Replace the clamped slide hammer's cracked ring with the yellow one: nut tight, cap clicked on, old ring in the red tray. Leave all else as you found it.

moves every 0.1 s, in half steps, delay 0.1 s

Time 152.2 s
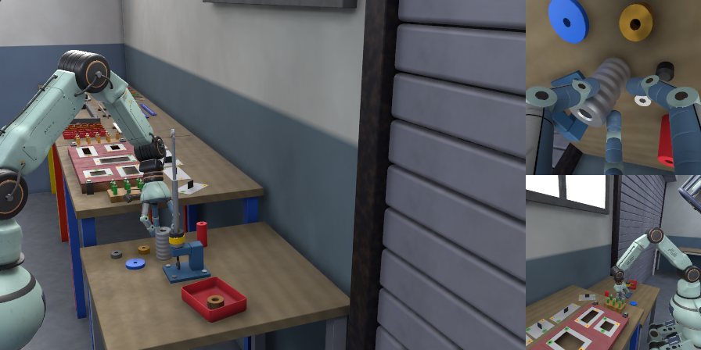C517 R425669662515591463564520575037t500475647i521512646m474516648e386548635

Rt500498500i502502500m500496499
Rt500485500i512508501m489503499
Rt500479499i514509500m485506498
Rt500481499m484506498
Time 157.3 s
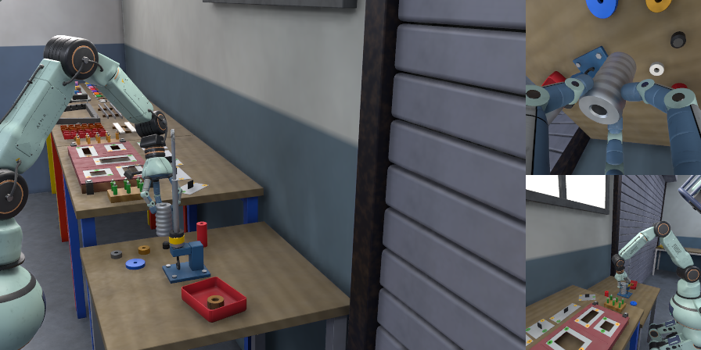C517 R428646658516591463562520576038t500468647i514509642m474518646e381537624

R507390486500492500500
R507390486500492500500
R507390484498494500500
R507390484498494500500
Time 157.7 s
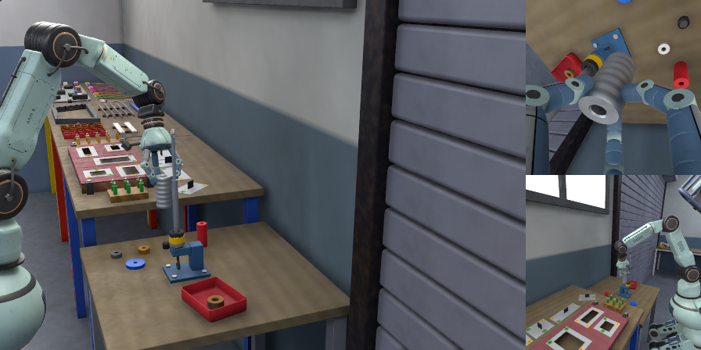C517 R430624655517592464558520579038t500468647i513509642m473517647e374529613

R507392486498494498500
R507390486498492498500i492494495m523473484
R505392484498492500500
R507392482498494500500
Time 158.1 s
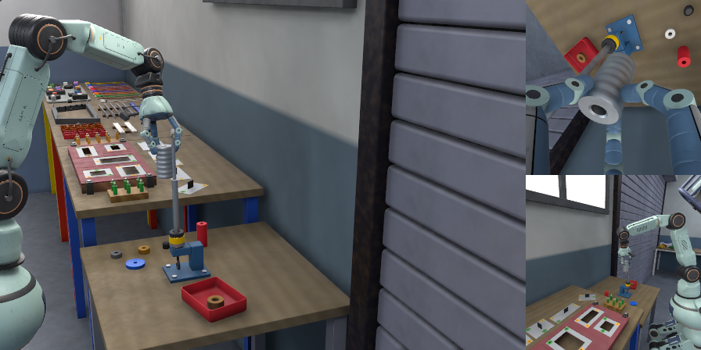C517 R431601651520592465553520582038t500468647i513509642m472517647e369524605

R509394481498494500500
R511394479498492498500
R512394471498492498500
R514398465498492500500i493495496
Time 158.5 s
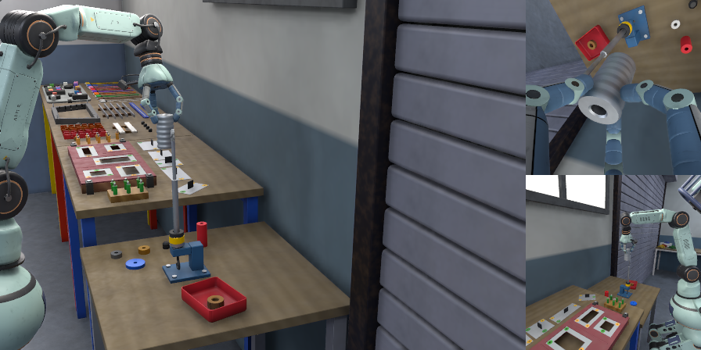C517 R433578647521592466549520585038t500468647i513509642m472517647e366522601

R519410459498492500500
R521422455498494498500
R517444457498496498500
R514466465498496498500
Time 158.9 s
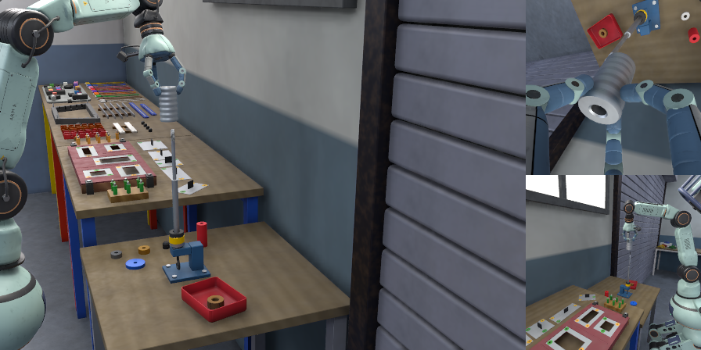C517 R437559638523592468544520588038t500468647i513509642m472517647e364521598

R510494477i494495497
R507514486
R502522494
R500520498
